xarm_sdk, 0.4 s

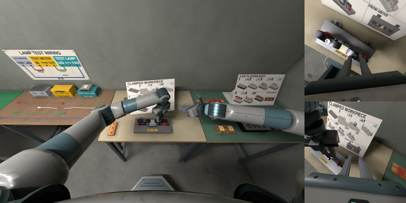R 579 -213 227, 61 36 -70, 50 -87 0, 28. L 554 -63 118, 0 1 -100, 64 -77 -1, 28. Base. Head 0 48. Camera 135 -3 793, 67 0 -75, 0 -100 0
right.set_servo_cartesian([578.8, -213.4, 227.4, -180.0, -45.3, 30.0])
right.set_gripper_position(187)
left.set_servo_cartesian([554.5, -62.7, 118.1, -179.7, -0.3, 39.9])
left.set_gripper_position(186)
base.move(0.0, 0.0, 0.0)
head.move(-0.1, 48.0)

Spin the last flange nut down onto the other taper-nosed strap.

right.set_servo_cartesian([578.8, -213.5, 227.3, -180.0, -45.3, 30.0])
left.set_servo_cartesian([554.3, -62.7, 117.7, -180.0, -0.7, 63.4])
base.move(-0.2, 0.0, 0.0)
